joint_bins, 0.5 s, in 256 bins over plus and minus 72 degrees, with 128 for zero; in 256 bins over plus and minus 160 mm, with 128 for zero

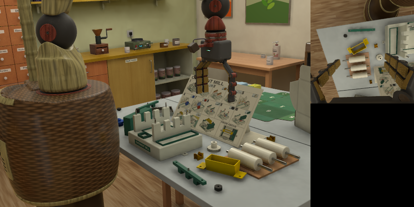R joints 38 10 33 100 0 37 -39, 430 -316 963, 0 0 -100, 0 100 0, 132. Torso joints 258. Base. Camera -219 -1152 1254, 44 85 -28, 88 -47 -6

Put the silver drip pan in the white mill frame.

128 128 128 128 128 128 128 255 96 128 128 128
